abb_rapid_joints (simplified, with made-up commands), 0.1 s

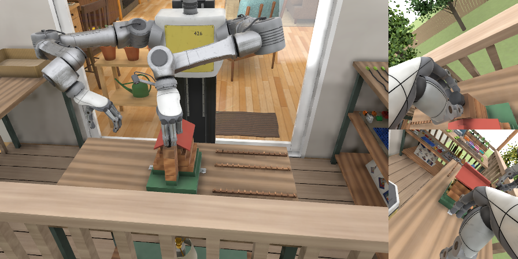R joints 63 76 -52 111 119 -68 -44, 570 -265 984, 0 0 -100, 2 100 0, 74, tips 11 6 134, 25 96 135, 7 96 136, -12 97 131. L joints 101 34 -88 98 67 -86 106, 705 -7 1035, 0 1 -100, -94 -33 0, 22, tips 15 -30 134, 26 -69 135, 7 -68 135, -11 -44 64. Torso joints 670. Base. Camera 1417 153 1574, -81 -9 -57, -9 100 -3
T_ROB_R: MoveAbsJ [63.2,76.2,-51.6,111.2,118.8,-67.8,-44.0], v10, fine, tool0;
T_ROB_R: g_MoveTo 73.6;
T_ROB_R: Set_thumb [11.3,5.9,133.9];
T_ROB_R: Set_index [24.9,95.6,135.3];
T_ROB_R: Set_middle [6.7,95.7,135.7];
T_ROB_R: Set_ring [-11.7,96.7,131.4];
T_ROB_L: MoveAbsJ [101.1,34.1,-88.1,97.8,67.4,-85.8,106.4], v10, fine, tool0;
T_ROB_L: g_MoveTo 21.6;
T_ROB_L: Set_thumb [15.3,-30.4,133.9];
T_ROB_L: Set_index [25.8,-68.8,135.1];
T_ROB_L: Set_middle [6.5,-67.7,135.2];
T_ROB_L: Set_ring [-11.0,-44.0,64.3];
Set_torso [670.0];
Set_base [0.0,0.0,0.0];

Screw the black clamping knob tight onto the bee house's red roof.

T_ROB_R: MoveAbsJ [63.2,76.3,-51.5,111.2,118.8,-67.8,-44.1], v10, fine, tool0;
T_ROB_R: Set_thumb [11.1,5.2,133.6];
T_ROB_R: Set_index [24.4,95.5,135.4];
T_ROB_R: Set_middle [6.7,96.3,135.6];
T_ROB_L: MoveAbsJ [97.5,40.7,-85.9,102.4,63.9,-70.1,82.9], v300, fine, tool0;
T_ROB_L: g_MoveTo 6.6;
T_ROB_L: Set_thumb [19.2,-68.1,118.0];
T_ROB_L: Set_index [22.4,-49.9,128.2];
T_ROB_L: Set_middle [5.8,-49.2,126.8];
T_ROB_L: Set_ring [-11.0,-44.9,61.3];
Set_base [-0.2,-0.1,0.0];
